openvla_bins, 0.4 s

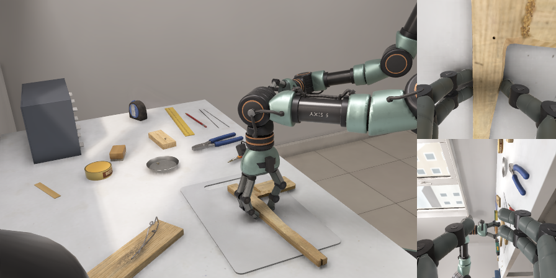R 199 -131 1431, -66 32 -68, 5 92 39, 27, tips 0 -23 146, 12 21 146, -12 21 146. L 119 152 966, 7 93 36, 89 -22 40, 31, tips 0 25 145, 12 -23 146, -12 -23 147. Camera 1302, -6 -92 -39

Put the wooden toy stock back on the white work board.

128 128 128 128 128 128 56 128 128 128 128 128 128 128 128 128 128 128 128 128 128 128 129 128 143 128 128 111 128 128 115 128
